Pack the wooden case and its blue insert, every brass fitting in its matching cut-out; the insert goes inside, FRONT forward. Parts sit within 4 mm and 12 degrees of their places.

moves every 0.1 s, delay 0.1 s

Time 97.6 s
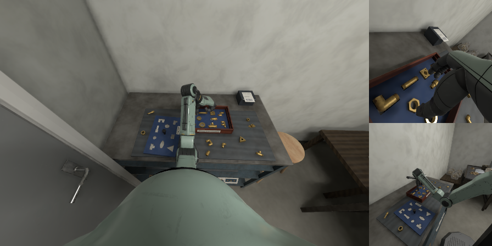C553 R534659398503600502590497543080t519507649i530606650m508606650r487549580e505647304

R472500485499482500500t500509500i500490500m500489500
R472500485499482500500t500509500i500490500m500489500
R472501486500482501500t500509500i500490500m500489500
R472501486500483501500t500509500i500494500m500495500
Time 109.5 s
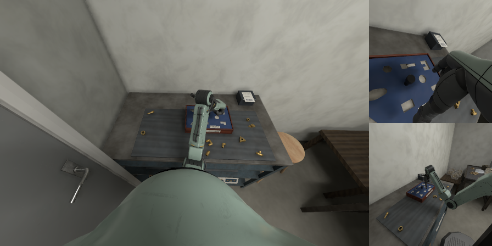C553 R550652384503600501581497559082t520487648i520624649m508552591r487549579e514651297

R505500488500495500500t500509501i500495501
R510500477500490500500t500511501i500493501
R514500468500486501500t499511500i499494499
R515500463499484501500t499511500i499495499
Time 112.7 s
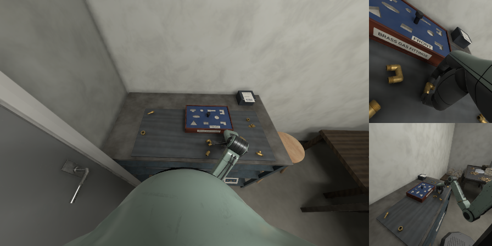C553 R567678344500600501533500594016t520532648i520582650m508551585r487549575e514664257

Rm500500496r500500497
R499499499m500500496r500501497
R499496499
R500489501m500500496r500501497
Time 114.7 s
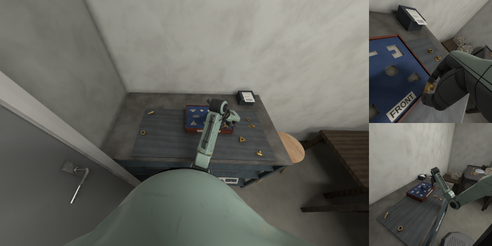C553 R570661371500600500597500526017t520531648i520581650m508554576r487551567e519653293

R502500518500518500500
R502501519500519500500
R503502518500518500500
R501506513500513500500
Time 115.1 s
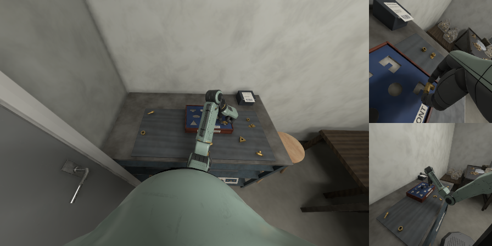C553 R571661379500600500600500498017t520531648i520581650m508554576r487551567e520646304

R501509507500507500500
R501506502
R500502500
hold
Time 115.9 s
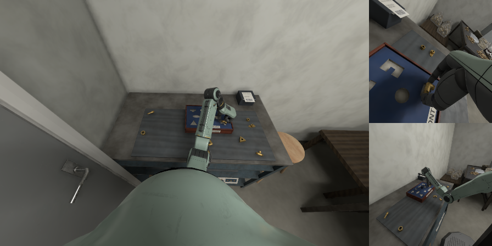C553 R571665382500600496600499492017t520531648i520581650m508554576r487551567e520643307

hold
hold
hold
R500500499t501506499i501494499
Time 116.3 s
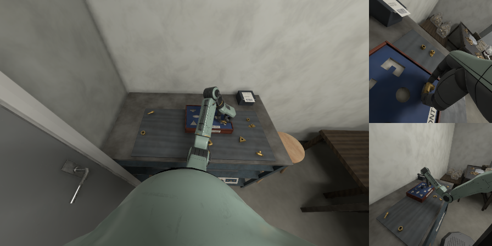C553 R571665382501600495600499493017t520531648i520581650m508554576r487551567e520643307

R500501500t501500500i500499500
R500501500t500499500i500501500
hold
Rt500499500i500501500
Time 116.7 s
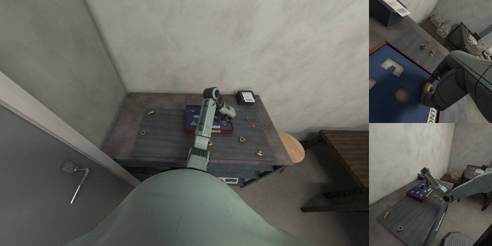C553 R571665382501600495600499493019t520530648i520583650m508554576r487551567e520643307

Rt500498500i500502500m500500501r500499501
R500499500t499494500i499506500m500499506r500498506
R500497500t499491500i499508500m500498509r500499508
R501491499t500491500i500508500m500499509r500500508
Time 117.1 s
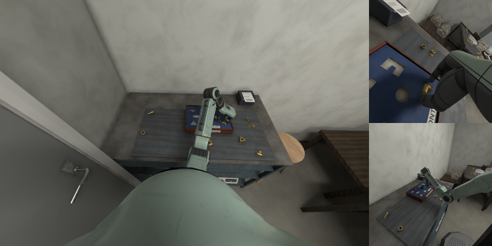C553 R571665382501600495600499493027t519525648i520588650m508552582r487549573e520643307

R504486496t500494500m500500507r500499506
R514487484501502500500i500503500r500499504
R525491472501505499500
R532495465501506499500m500500501r500500501
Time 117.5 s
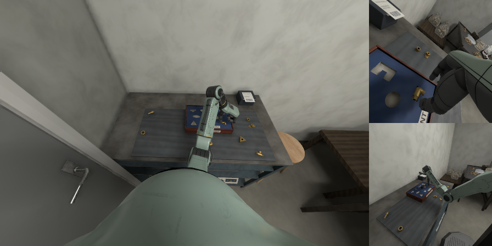C553 R577659375502600496599498490035t519519648i520594650m508552589r487548579e523644305

R534498462501506499500r500500501
R535499461501507499500
R535500461501508499500
R535500461500509499500
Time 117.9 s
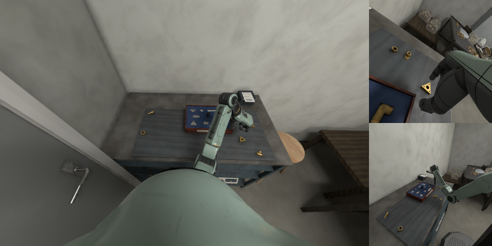C553 R593659358502600498598497479035t519519648i520594650m508552589r487548580e529648296

R535500461500509499500
R535500461500510500500
R535502461500511500500
R534506462500510500500
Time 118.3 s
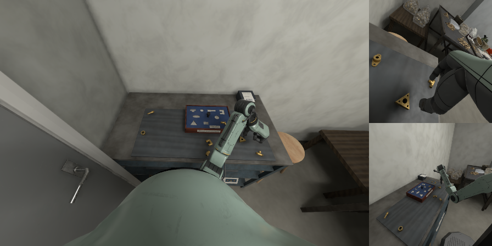C553 R610659339502600499593498463035t519519648i520594650m508552589r487548580e536650290

R532511464500509499500
R524517473500507499500
R515521483500504499500
R507514493
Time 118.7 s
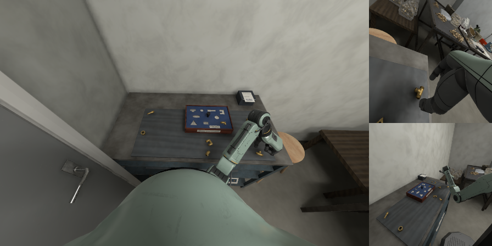C553 R619666329502600499589498455035t519519648i520594650m508552589r487548580e539651284

hold
R500500500
hold
R500502500t500502500i500498500
R500511500t500505500i500495500
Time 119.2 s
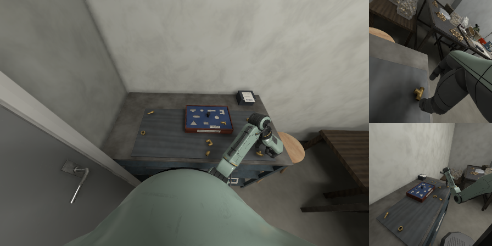C553 R620667328503600499589497455035t519519648i520594650m508552589r487548580e538652283

R500520500500501500500i500495500
R500521500t500504500i500494500
R500516500t500503500i500494500
R499511500t500503500i500494500
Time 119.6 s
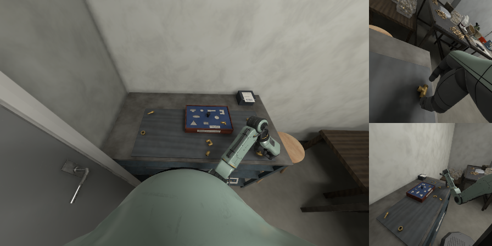C553 R620675328502600499589497454027t520524649i520588650m508552589r487548580e536653281

R499506500t500503500i500494500
Rt500504500i501494500
Rt500504500i501494500
R500500500t500502500i501496499
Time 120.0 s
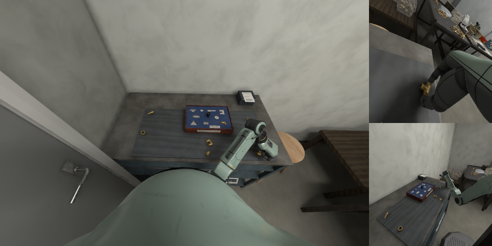C553 R620677328503600499589497454022t520526649i520582651m508552589r487548580e536654280

Rt501508498i501491497m500500498r500500498
Rt501514497i502486496m500500496r500500496
Rt501516496i502485496
Rt501516497m500500496r500500496
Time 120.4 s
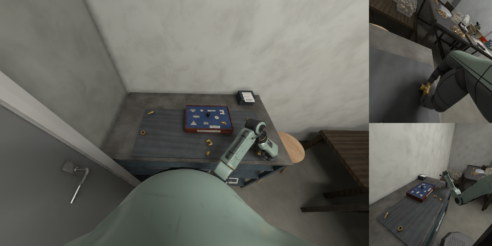C553 R620677328502600499589497454020t520527648i521580650m508552586r487549577e536654280

Rm500500496r500500497
R500497500m500500496r500500497
R500494500m500500496r500501497
R500490500
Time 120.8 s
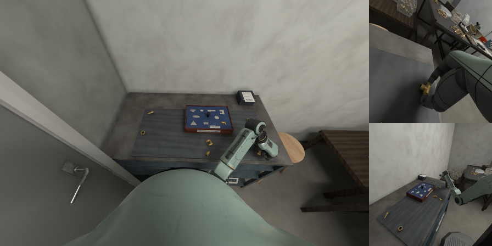C553 R620677328502600499589497454020t520527648i521580650m508552582r487549573e536654281

R500484500m500500496r500501497
R498473502500498500500
R495464504500495500500m500501497r500501497
R490460508500490500500
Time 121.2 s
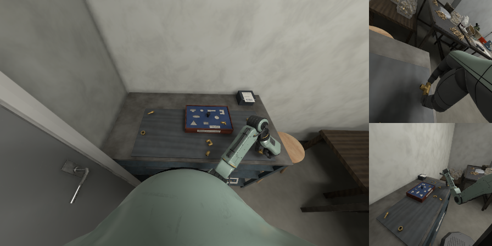C553 R619667329503600499590497456020t520527648i521580650m508553577r487550570e538652283

R485463512499485501500
R482472514499482501500t502515497m500501499r499501499
R482480515500482500500
R482487515500482500500
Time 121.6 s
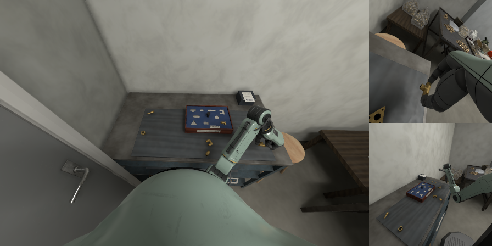C553 R613653334503600499598497478021t520527648i521580650m508554576r486551567e537651286

R482492516500481500500
R482495515501481500500
R482497515501482501500
R482499515500482501500
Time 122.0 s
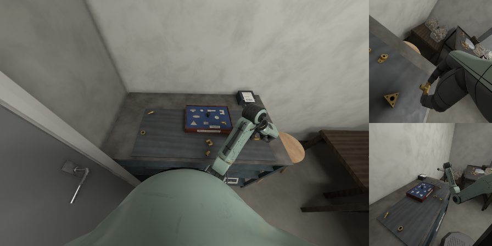C553 R605650341503600500600497507021t520527648i521580650m508554575r486551567e534652285

R482500515500481500500
R482500515500481500500
R482500515501482500500
R482500514501482501500
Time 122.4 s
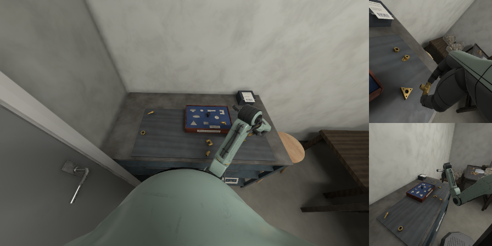C553 R597650348503600500594497535021t520527648i521580650m508554575r486551567e532654284

R482499515500481501500
R482499515500481500500
R482500515501482500500
R482500514501482501500
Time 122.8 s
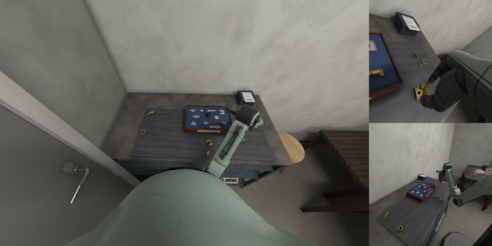C553 R587650355503600501578497563021t520527648i521580650m508554575r486551567e531654283

R482500515500482501500
R482500515500482500500
R482500515501481500500
R482499515501481501500
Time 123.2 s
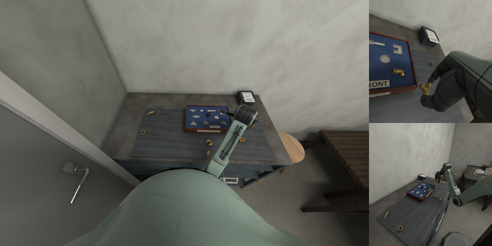C553 R580650361502600502560497580021t520527648i521580650m508554575r486551567e530654284

R483499515500482501500
R482500515500482501500
R482500515500481500500
R482500515501481500500
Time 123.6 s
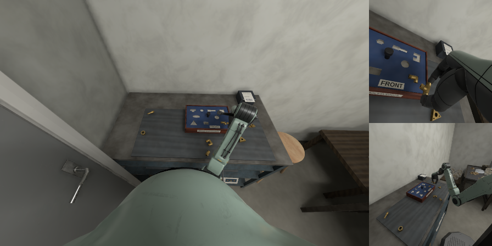C553 R572650368501600502535498594021t520527648i521580650m508554575r486551567e531653286

R482499515501482501500
R482499514500482501500
R482500515500482500500
R482500515500482500500
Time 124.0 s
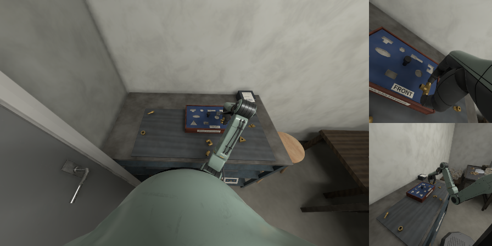C553 R564650375501600502506498600021t520527648i521580650m508554575r486551567e532650290

R482499515500481501500
R482499515501481501500
R483500515501482501500
R482500515500482500500
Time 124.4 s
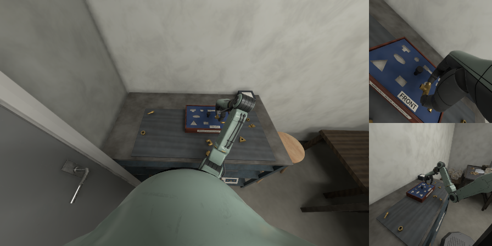C553 R556650381500600503478498597021t520527648i521580650m508554575r486551567e534647296

R482499515500482500500
R482499515500481501500
R482499515500481501500
R482500515501482500500
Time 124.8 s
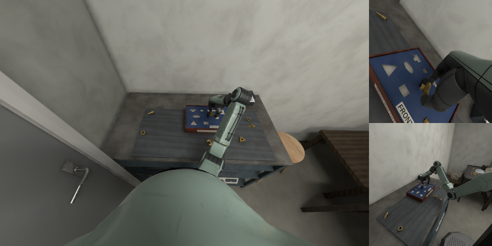C553 R547650389499600502447498585021t520527648i521580650m508554575r486551567e535642303

R482500515501482500500
R482499515500482500500
R482499515500482500500
R482500515500482501500
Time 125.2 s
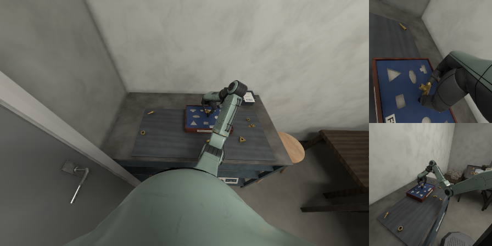C553 R540650395499600501428498570021t520527648i521580650m508554575r486551567e534635311

R482500515500482501500
R482500515500482500500
R482501515501481500500
R482503515501481500500
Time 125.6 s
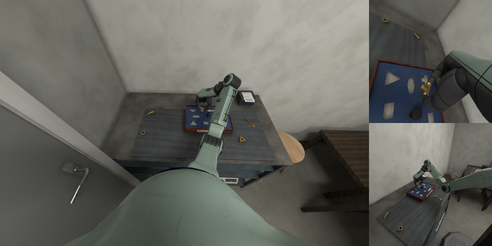C553 R532650402498600501411498546021t520527648i521580650m508554575r486551567e533627320

R482504515500482500500
R482507515500482500500
R482511515500482500500
R485517513501485500500
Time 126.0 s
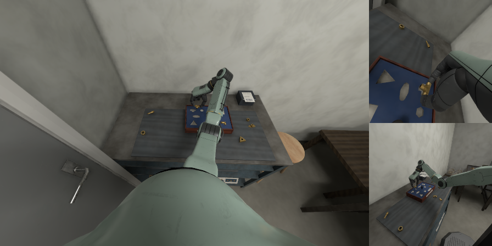C553 R524653408497600500402498519021t520527648i521580650m508554575r486551567e530615329

R489522510501489500500
R493521506500493500500
R497516503
R500510500
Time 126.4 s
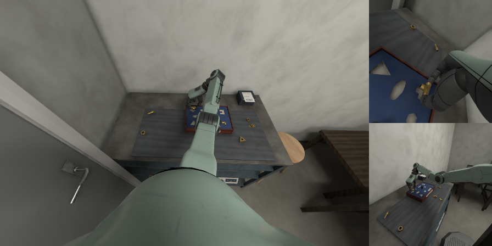C553 R519662412497600499400497504021t520527648i521580650m508554575r486551567e528608334

R500503499501500500500
hold
hold
R500503501499500499500t502513497i501488497
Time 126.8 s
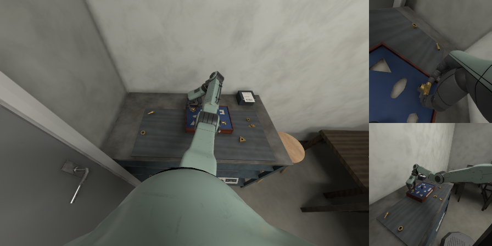C553 R519663412497600500400497503021t520527648i521580650m508554575r486551567e528609333

R500505501t501506499i501495499
Rt499500500i501500500
Rt499499500i500501500
Rt500499500
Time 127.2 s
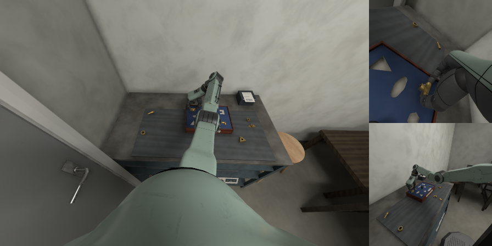C553 R519665412498600499400498503023t520526649i521582650m508554575r486551567e528607334

Rt500499500i499500500
Rt500498500i500502500m500500501r500500501
Rt500495500i500508500m500499506r500498506
Rt500495500i500509500m500499507r501497508
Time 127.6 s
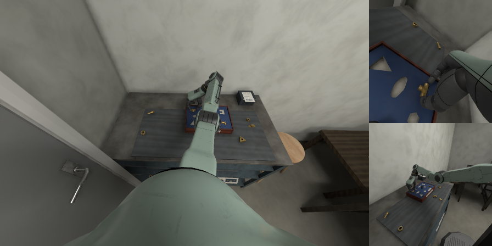C553 R519665412498600499400498503025t520524649i520583650m508554576r486551568e528607334

R500498500t500497500m500500507r501497508
R499491499500501500500m500500507r500499506
R496486498m500499506r500500504
R488488494500503500500m500499505
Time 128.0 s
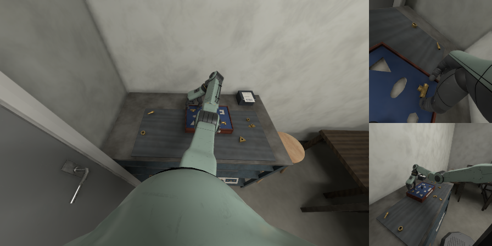C553 R519662412498600499400498504033t520520649i520591650m508553586r486548578e528609333

R481493490500506500500
R478497489500507500500r500500501
R475497488499507500500
R470498485499509500500
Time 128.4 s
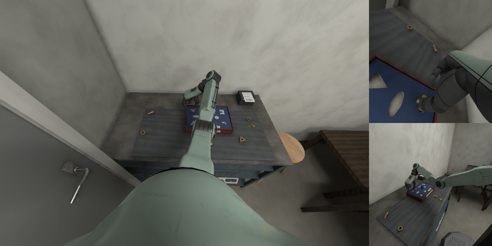C553 R511659408498600500401498513032t520520649i520591650m508552589r487548579e522622327

R466499482500510501500
R462500479500511501500
R458500477500513501500
R455501477500514500500
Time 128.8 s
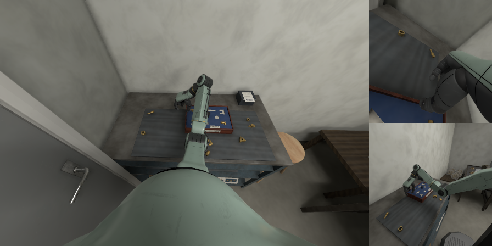C553 R495658399498600500404498529032t520520649i520591650m508552589r487548580e513637316

R453501476500514500500
R452500475500514501500
R452500475500515501500
R452500475500515501500
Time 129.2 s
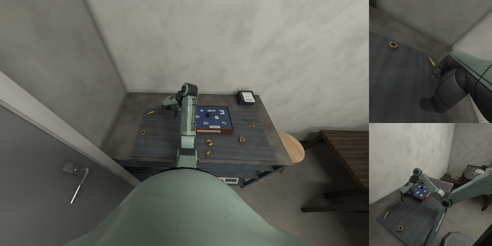C553 R474658389498600501413498550032t520520649i520591650m508552589r487548580e503648303

R452500475500514501500
R453501476500514500500
R453501476500514500500
R453504475500514501500
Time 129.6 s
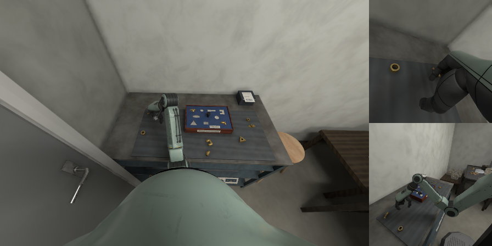C553 R453659378498600502427498568032t520520649i520591650m508552589r487548580e492654291

R453508476500514501500
R460515480500512500500
R473521486500508500500
R485520492500504500500
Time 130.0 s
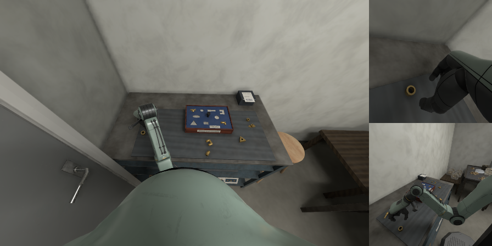C553 R434664368499600502442497581032t520520649i520591650m508552589r487548580e486658281

R495510497
R499501499500500501500
hold
hold
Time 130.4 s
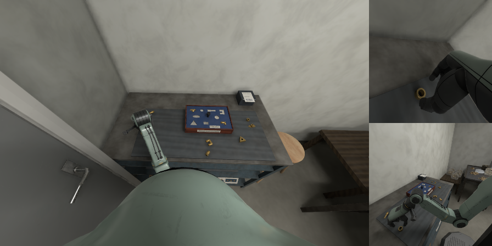C553 R432667366498600502443497582032t520520649i520591650m508552589r487548580e486658279

R501508500t500504500i500497500
R501516500t500505500i500495500
R500518500
R500515500t500504500i500496500
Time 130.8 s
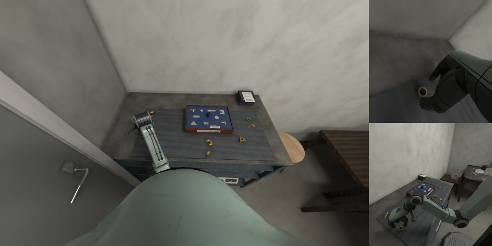C553 R432672367498600502443497582027t520524649i520588650m508552589r487548580e487659277

R500511500t500504500i500495500
R500508499
R500506499t499504500i500495500
R500504500t499504500i500495500
